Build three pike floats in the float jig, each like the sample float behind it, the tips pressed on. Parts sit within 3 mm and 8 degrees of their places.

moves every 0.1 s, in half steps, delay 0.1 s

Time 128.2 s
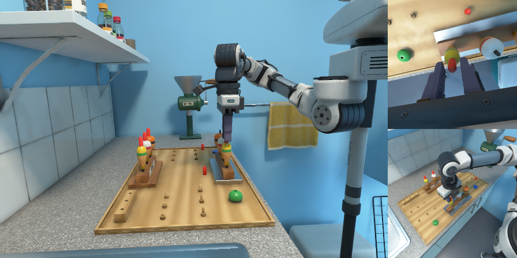C511 R522541426498600502497498600025e566495505

R449496501498500499503
R440518514
R444532530498500499500
R461548543498500499500e508530516
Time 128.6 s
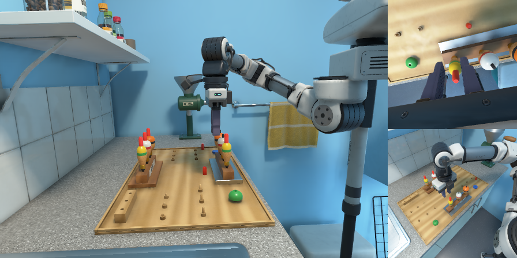C511 R511540428499600501497499600028e561496503

R475562549
R485576545
R493584535
R498578519497500500500
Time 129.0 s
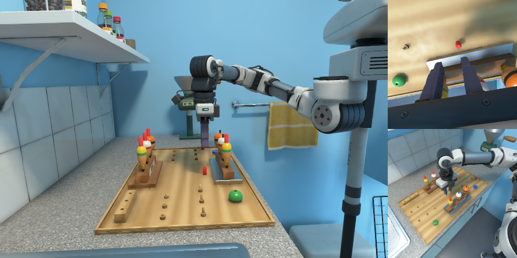C511 R506554437500600501497499600028e564505508

R501560508
R502532501500500500500
R500512500
hold
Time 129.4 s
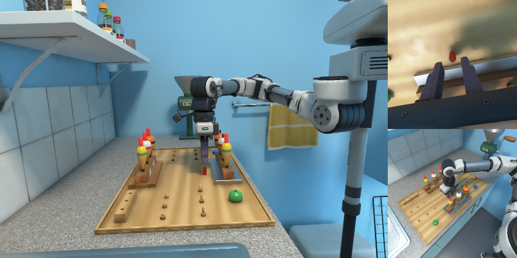C511 R506564439500600500497500600028e565509509

hold
R500518500
R502534501
R502540501
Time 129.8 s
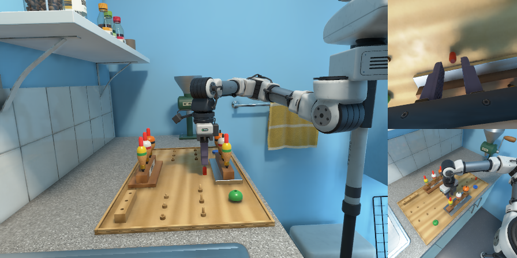C511 R506567439500600500497500600028e564511509

R499530502
R500516500
R500506500
hold
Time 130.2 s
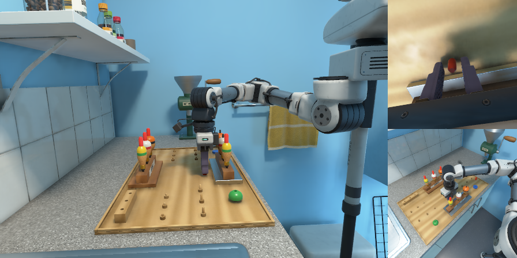C511 R506572439500600500497500600028e564513509

R500500500500500500472
hold
hold
hold
hold
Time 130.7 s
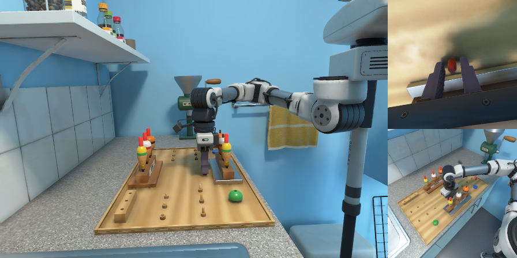C511 R506572439500600500497500600018e564513509

hold
hold
hold
R500472500
R500442500
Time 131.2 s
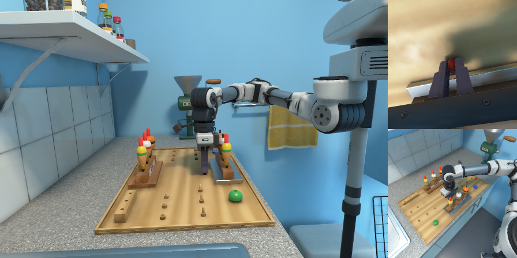C511 R506570439500600500497500600012e564512509

R500414500
R500402503
R503396502
R512398504
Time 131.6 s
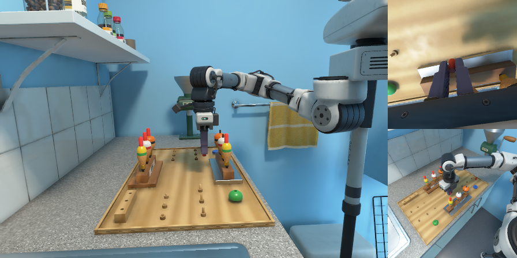C511 R506551439500600500497500600012e566503508

R535412510
R558434520
R565464521
R556488519
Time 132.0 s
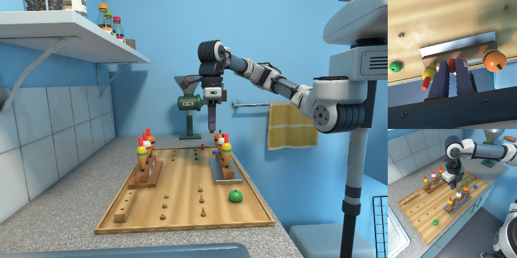C511 R516536442499600500497500600012e575498510

R533502510
hold
hold
R500500500
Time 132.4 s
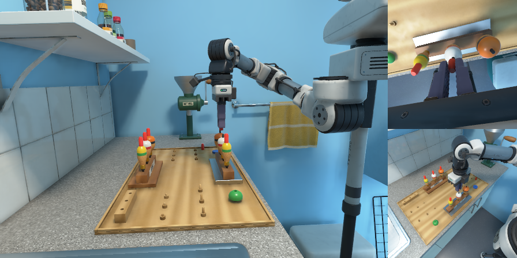C511 R520536444500600500497500600012e578499511

R502502501
R504510501e507496501
R507518501e510500503
R507518501e508506503
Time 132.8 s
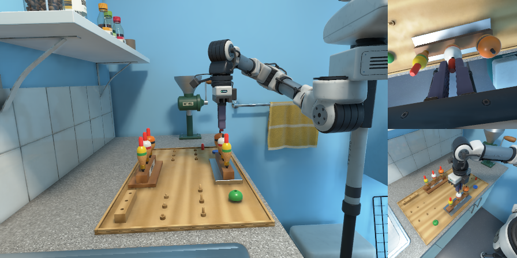C511 R521538444500600500497500600012e579499511

R504518501
R500520500
R501524498
R501528498
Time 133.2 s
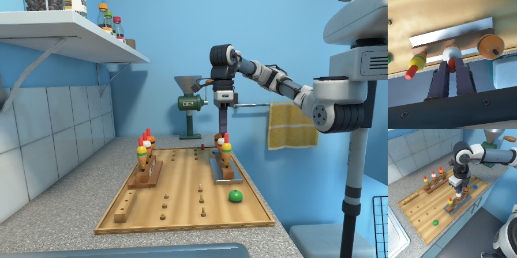C511 R521541444500600500497500600012e580500512

R503530500
R500528500
R500518500
R497506500
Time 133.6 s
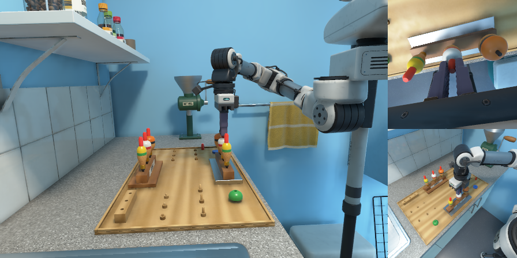C511 R522543444499600500497500600012e580501512

R499492502
R499490502
R500490500
hold
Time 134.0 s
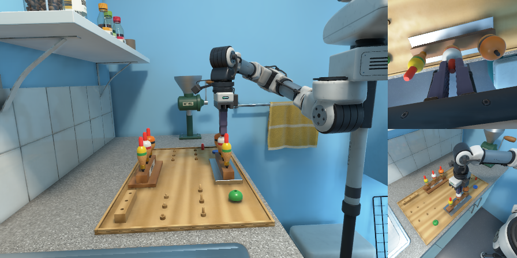C511 R522542444500600500497500600012e580501512

hold
hold
R500504500503500502500
R500506500505500504500
R500506500
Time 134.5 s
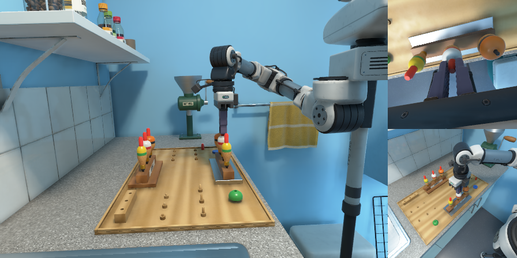C511 R521542444499600501497499600012e580500512

R499504502502500501513
hold
hold
R500500500
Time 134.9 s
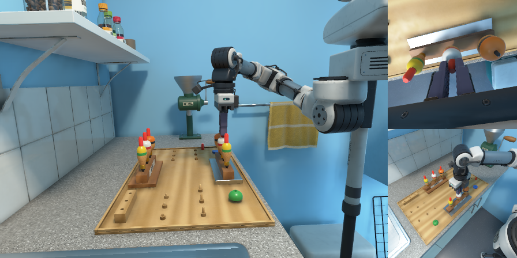C511 R521543444498600502497498600012e580500512

hold
hold
hold
hold
R498474503
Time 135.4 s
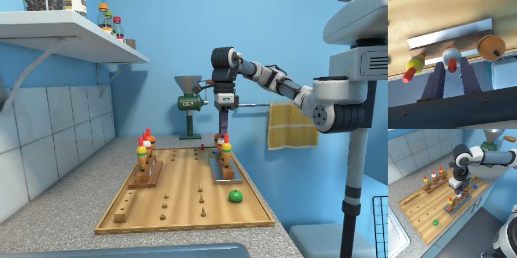C511 R521543444498600502497498600025e580500512

R494450511500502500500
R484446530500506500500
R472466552500512500503
R462498572498514499500e521508509
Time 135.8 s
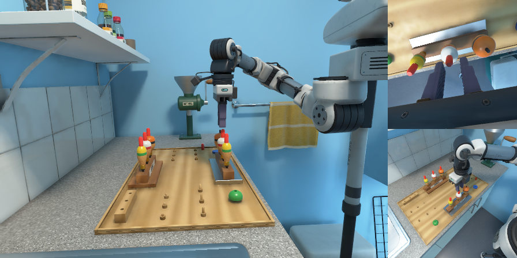C511 R519534448498600502500498600025e581498512

R460526583498516499500
R465542587500516500500
R468548587500516500500e537502508
R471548589500516500500e536496506
